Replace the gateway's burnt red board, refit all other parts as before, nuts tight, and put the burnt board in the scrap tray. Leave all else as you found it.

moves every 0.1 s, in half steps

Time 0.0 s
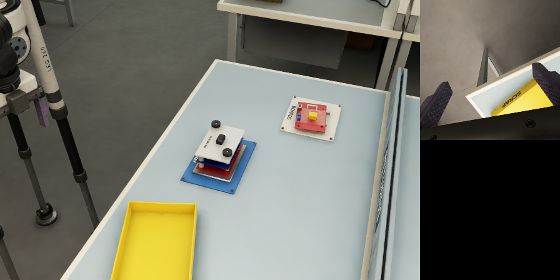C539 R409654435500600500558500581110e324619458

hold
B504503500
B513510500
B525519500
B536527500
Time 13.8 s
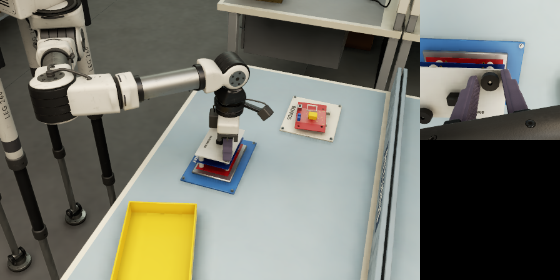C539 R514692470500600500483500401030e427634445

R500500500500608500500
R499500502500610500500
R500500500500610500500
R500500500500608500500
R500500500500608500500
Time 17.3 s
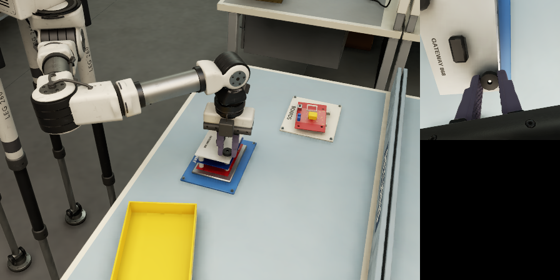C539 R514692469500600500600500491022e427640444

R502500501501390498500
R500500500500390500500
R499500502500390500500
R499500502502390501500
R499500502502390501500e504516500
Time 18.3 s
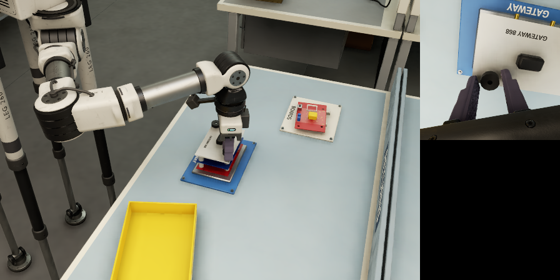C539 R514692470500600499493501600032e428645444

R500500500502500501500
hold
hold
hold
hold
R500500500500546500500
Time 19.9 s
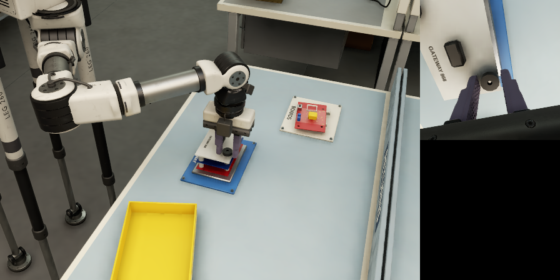C539 R514692470500600500591500459030e427640444

R500500500500608500500
R500500500500608500500e497490501
R500500500500610500500
R500500500500610500500
R500498500499610502500
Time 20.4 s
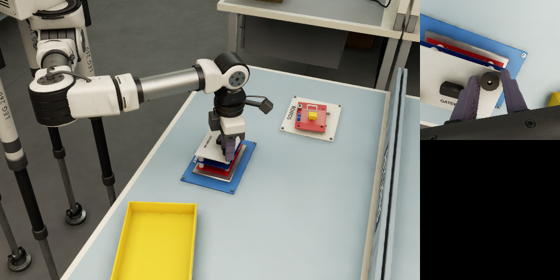C539 R514692469500600500513500401030e427636445

R500500500499608502500e499488502
R500500500498608499500
R500500500498610499500
R499500502500610500500
R501500503500608500500
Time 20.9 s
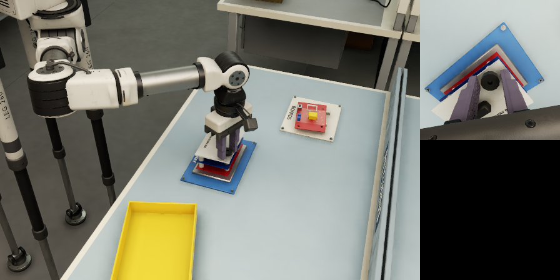C539 R514692470500600500422500437030e427631445

R500500500500608500500
R500500500500610500500
R500500500500610500500
R500500500500608500500e500484504
R500500500500608500500
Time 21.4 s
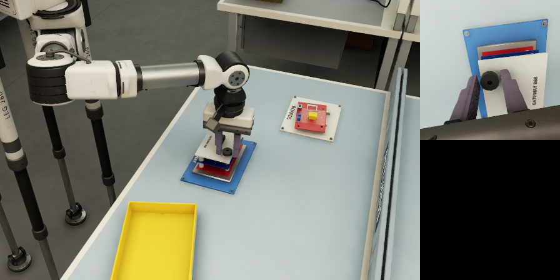C539 R514692470500600500405500533030e427626447

R500500500500608500500
R500498500500602500470
R500500500500570500500
R500500500500534500500
R500500500500512500500
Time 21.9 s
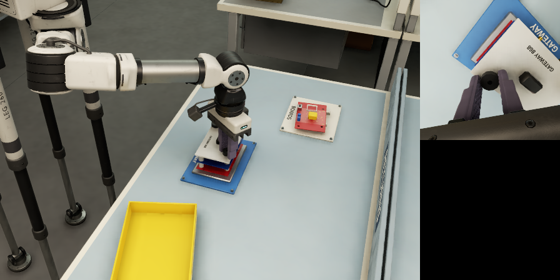C539 R514692470500600500444500583023e427621449

R500500500500496500500
R500500500500454500500
R500500500500412500500
R500500500500394500500
R500500500500390500500e500530491
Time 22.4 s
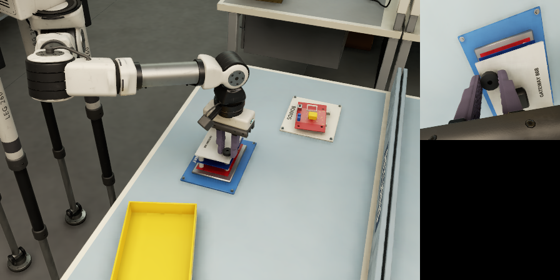C539 R514692470500600500406500533023e426624447

R500500500500390500500
R500500500500390500500
R500500500500390500500
R500500500500390500500
R500500500500390500500
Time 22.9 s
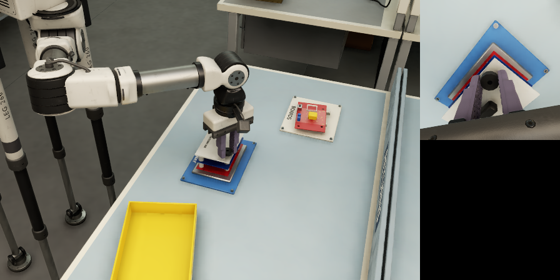C539 R514692470500600500423500437023e426630446

R500500500500390500500
R500500500500390500500
R500500500500390500500e506526496
R500500500500390500500
R500500500500390500500
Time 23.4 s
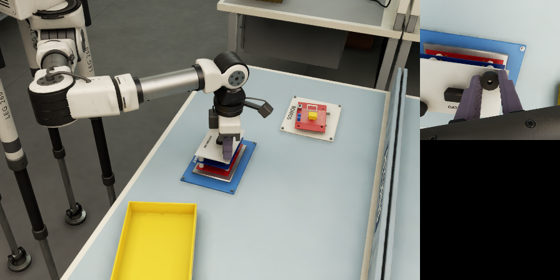C539 R514692470500600500514500401023e427636445

R500500500500390500500
R500500500500388500500
R502500501500388500500
R502500501500390500500
R500500500500390500500
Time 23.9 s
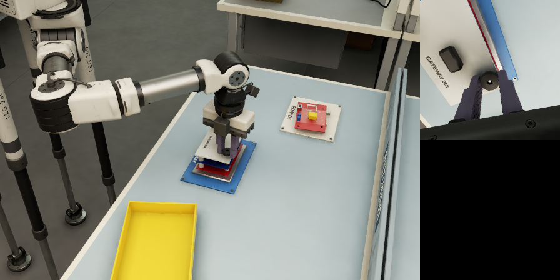C539 R514692469500600500592500461023e427639444

R499500502500390500500
R499500502500390500500
R499500502500390500500
R499500502500390500500
R499500502500390500500e503518499
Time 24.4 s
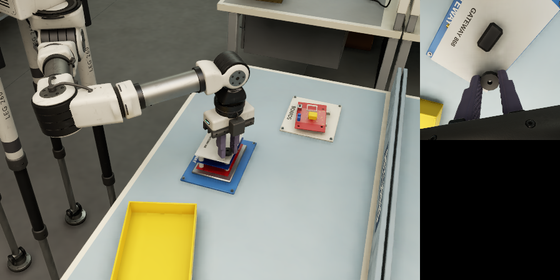C539 R514692469500600500581500559023e427642444

R499500502500390500500
R499500502500390500500
R499500502500390500500
R497500501502396501510
R497500501502434501507
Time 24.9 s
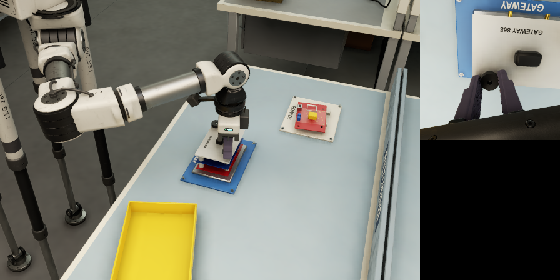C539 R514692470500600500497500600023e428645444

R497500501500476500500
hold
hold
hold
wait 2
R500500500500546500500
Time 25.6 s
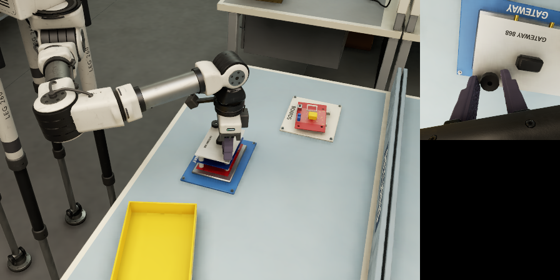C539 R514692470500600500493500600030e428645444

R500500500500592500500
R501500498500608500500
R500500500500608500500
R500500500500608500500e502496501
R500500500500608500500
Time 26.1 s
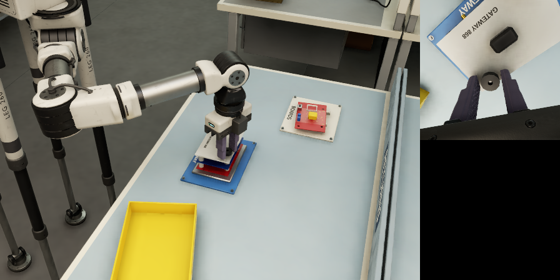C539 R514692470500600500569500572030e427643444

R500500500500610500500
R500500500500610500500
R500500500500610500500
R500500500500608500500
R500500500500608500500
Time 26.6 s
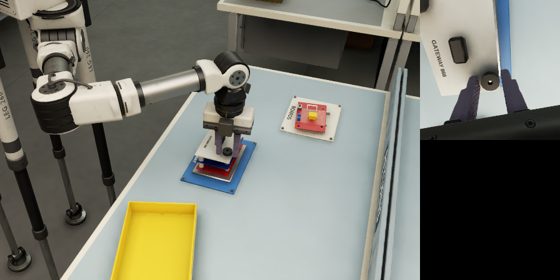C539 R514692470500600500595500469030e427640444

R500500500500610500500
R500500500500610500500
R500500500500608500500e502494501
R500500500500608500500
R502500501500610500500
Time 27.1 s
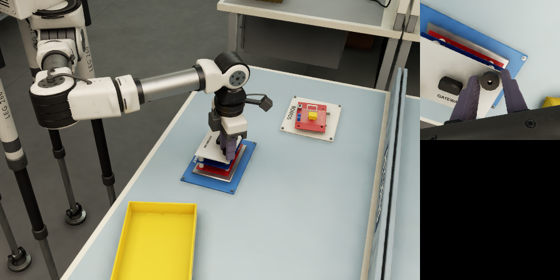C539 R514692470500600500524500403030e427637444

R500500500498610499500
R500500500498608499500
R500500500500608500500
R500498500500610500500
R500500500500610500500
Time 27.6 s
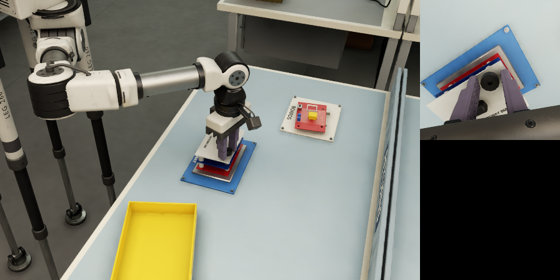C539 R514692470500600500429500429030e427632445

R500500500500608500500
R500500500500608500500
R500500500500610500500
R502498501500610500500
R502500501500608500500e502484505
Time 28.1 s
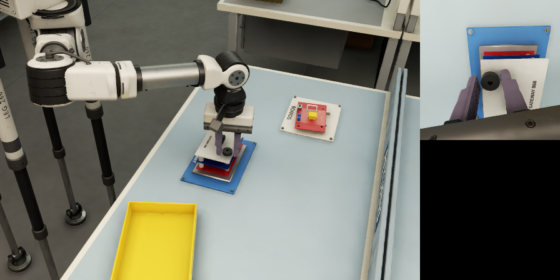C539 R514692469500600500401500513030e427625447

R500500500500608500500
R500500500500602500470
R500500500500570500500
R500500500500534500500
R500500500500512500500
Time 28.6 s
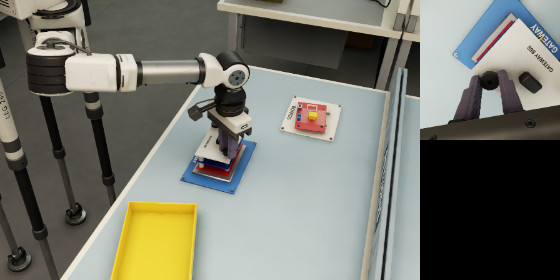C539 R514692470500600500443500582023e427621448

R500500500500494500500
R500500500500454500500
R500500500500414500500
R500500500500394500500
R500500500500390500500
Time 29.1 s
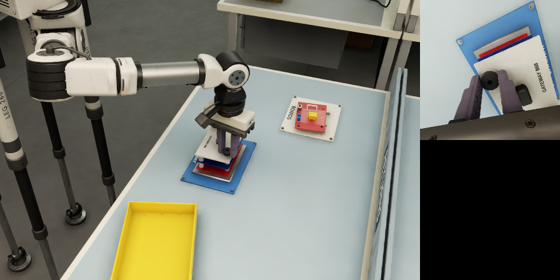C539 R514692470500600500410500543023e427625447

R501500498500390500500e502532492
R501500498500390500500
R501500498500390500500
R501500498500390500500
R501500498500390500500
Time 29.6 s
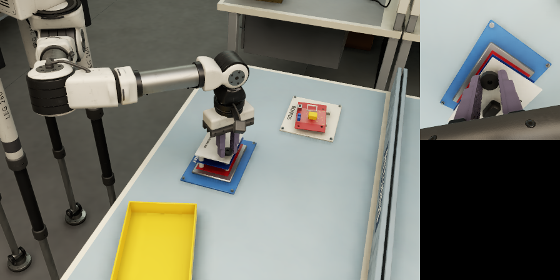C539 R514692470500600500417500445023e426631445

R501500498500390500500
R503500499500390500500
R503500499500390500500
R503500499500390500500
R503500499500390500500
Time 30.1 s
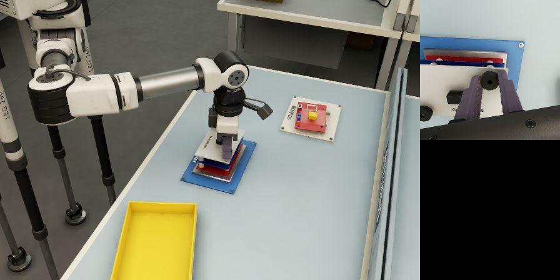C539 R514692470500600500494500400023e426635445

R503500499500390500500
R503500499500390500500e505520498
R502500501500390500500
R502500501500390500500
R502500501500388500500
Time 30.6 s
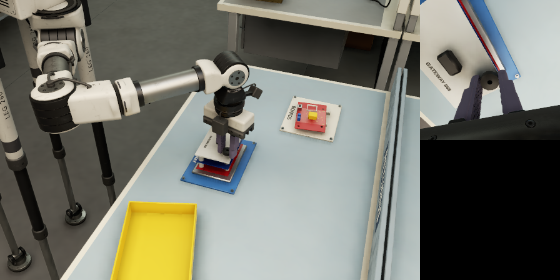C539 R514692469500600500588500452023e427640444

R502500501500388500500
R502500501500390500500
R502500501500390500500
R499500502500390500500
R499500502500390500500
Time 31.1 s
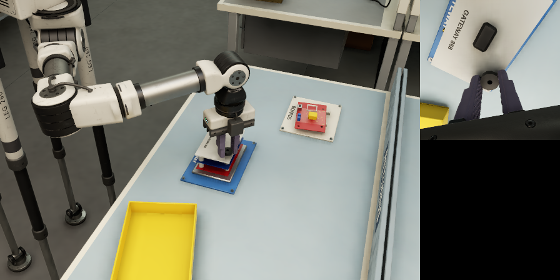C539 R514692469500600500591500541023e427642444

R499500502500390500500e504516500
R499500502500390500500
R499500502500390500500
R500500500500396500510
R498500499500434500507
